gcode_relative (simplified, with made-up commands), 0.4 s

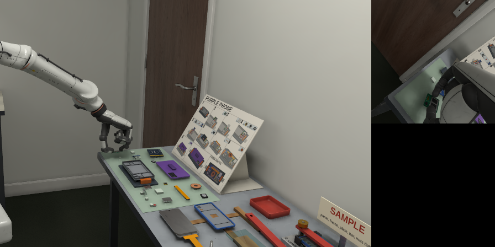R 650 70 804, 1 -18 -98, 100 2 0, 13, tips 24 41 154, 25 88 157, 9 63 92, -15 59 82, -31 59 74. Base. Camera -102 -1286 1395, 61 75 -28, 79 -61 8

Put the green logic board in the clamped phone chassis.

G91 G1 X-0.5 Y-4.3 Z1.7 A0.3 B-0.1 C0.0 S0.0
